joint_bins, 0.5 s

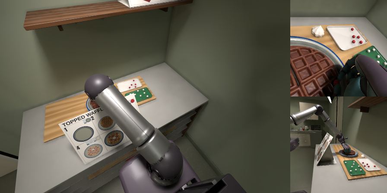R joints -21 63 -8 75 -46 42 118, 671 67 40, 8 4 -100, 46 -89 0, 3, tips 18 33 107, 18 58 108, 6 44 68, -10 42 60, -22 40 55. Torso joints 746. Base. Camera 11 117 807, 56 -32 -76, -49 -87 0

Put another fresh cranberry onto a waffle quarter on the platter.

128 128 128 128 128 128 128 25 127 125 128 127 134 128 128 127 132 128 128 130 128 127 131 128 128 128 128
